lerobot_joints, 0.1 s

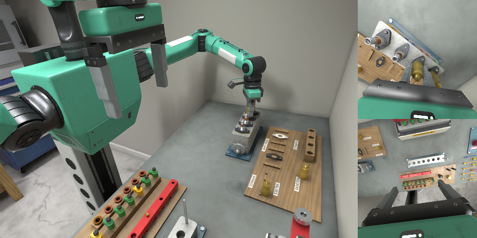R joints 144 40 -110 104 133 -97 59, 465 -187 474, 0 0 -100, 0 -100 0, 110. L joints 110 71 -117 109 94 -80 -116, 522 420 139, 0 0 -100, -45 89 0, 28. Torso joints 629. Base. Camera 674 -411 592, -47 73 -50, 87 49 -9
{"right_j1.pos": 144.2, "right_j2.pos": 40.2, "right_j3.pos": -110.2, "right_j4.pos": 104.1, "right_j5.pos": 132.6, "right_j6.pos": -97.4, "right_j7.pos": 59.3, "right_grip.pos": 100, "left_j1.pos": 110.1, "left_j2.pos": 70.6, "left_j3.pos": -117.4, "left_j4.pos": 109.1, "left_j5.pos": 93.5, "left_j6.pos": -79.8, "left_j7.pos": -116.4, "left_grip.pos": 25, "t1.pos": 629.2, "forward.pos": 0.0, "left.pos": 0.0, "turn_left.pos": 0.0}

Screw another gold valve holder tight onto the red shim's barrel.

{"right_j1.pos": 144.2, "right_j2.pos": 40.2, "right_j3.pos": -110.2, "right_j4.pos": 104.1, "right_j5.pos": 132.6, "right_j6.pos": -97.3, "right_j7.pos": 59.3, "right_grip.pos": 100, "left_j1.pos": 109.9, "left_j2.pos": 70.6, "left_j3.pos": -117.1, "left_j4.pos": 109.0, "left_j5.pos": 93.5, "left_j6.pos": -79.9, "left_j7.pos": -119.8, "left_grip.pos": 17, "t1.pos": 629.3, "forward.pos": 0.1, "left.pos": -0.2, "turn_left.pos": 0.0}
